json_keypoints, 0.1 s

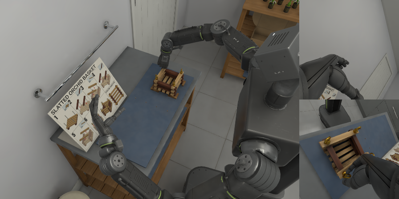R 523 -502 130, 20 -55 -81, -6 82 -57, 6, tips 12 25 105, 14 50 105, 5 36 62, -8 34 55, -18 32 50. L 567 117 511, -7 -99 15, -95 2 -30, 81, tips 13 10 103, 18 -89 104, 3 -89 105, -11 -90 102, -24 -88 86. Base. Camera 280 551 1195, 19 -57 -80, -95 -30 0
{"right": {"points": [499.3, -436.3, 228.3, 523.7, -512.4, 137.8, 522.1, -491.2, 123.2], "thumb": [11.7, 24.8, 104.8], "index": [13.9, 50.2, 104.6], "middle": [5.1, 36.2, 62.4], "ring": [-8.5, 34.0, 55.5], "little": [-18.3, 32.3, 50.4]}, "left": {"points": [575.1, 235.0, 492.2, 518.6, 117.9, 495.6, 614.5, 115.7, 525.8], "thumb": [12.6, 10.3, 103.3], "index": [17.8, -89.0, 104.3], "middle": [3.3, -89.5, 105.3], "ring": [-10.6, -90.1, 102.1], "little": [-23.6, -87.9, 85.7]}, "base": [0.0, 0.0, 0.000]}

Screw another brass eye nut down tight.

{"right": {"points": [538.5, -444.3, 232.9, 520.0, -511.9, 134.7, 532.8, -493.7, 123.0], "thumb": [13.2, 27.2, 104.3], "index": [12.4, 54.2, 105.6], "middle": [4.7, 36.2, 62.5], "ring": [-8.6, 34.1, 55.7], "little": [-18.1, 32.4, 50.5]}, "left": {"points": [575.9, 234.4, 491.9, 519.3, 117.2, 495.2, 615.2, 115.0, 525.5]}}
